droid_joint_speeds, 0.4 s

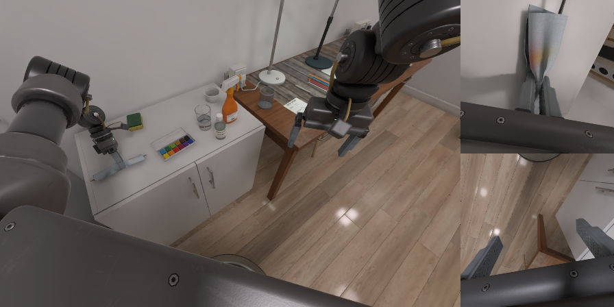R joints 131 17 -115 118 -61 29 -170, 441 -121 287, 0 0 -100, 0 100 0, 110. L joints 91 33 139 58 74 46 -34, 402 547 19, -35 -40 -85, -55 -64 53, 8. Torso joints 709. Base. Camera 122 18 617, 59 15 -79, 24 -97 0

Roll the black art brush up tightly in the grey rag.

[0.00, 0.00, 0.00, 0.00, 0.00, 0.00, 0.00, 0.00, 0.04, -0.04, -0.09, 0.07, 0.01, -0.07, -0.07, 0.72, 0.000, 0.000, 0.000, 0.000]
